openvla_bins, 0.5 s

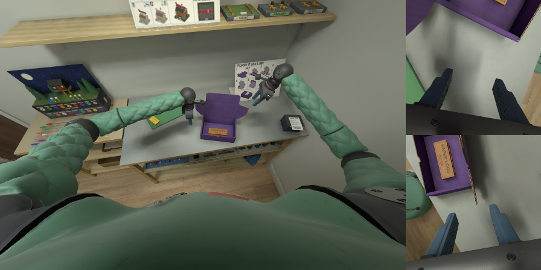R 318 -210 832, -34 43 83, 13 -86 50, 47. L -83 -107 910, 0 51 86, 6 86 -51, 60. Base. Camera 887, 0 -51 -86

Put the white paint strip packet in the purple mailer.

128 128 128 128 128 128 109 34 97 162 128 115 105 133 128 128 128
